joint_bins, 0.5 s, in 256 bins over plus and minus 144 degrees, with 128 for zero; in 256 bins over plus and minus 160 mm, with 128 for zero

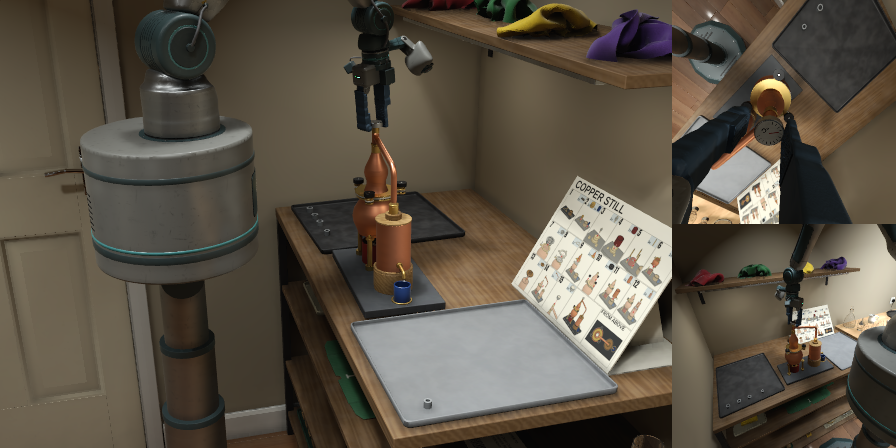R joints -21 34 115 1 25 83, 513 183 380, 9 4 -99, 89 45 10, 43. Torso joints 528. Base. Camera -52 -1566 825, 23 90 -36, 97 -26 -2

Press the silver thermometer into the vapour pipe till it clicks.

128 123 129 128 132 128 235 128 128 128 128
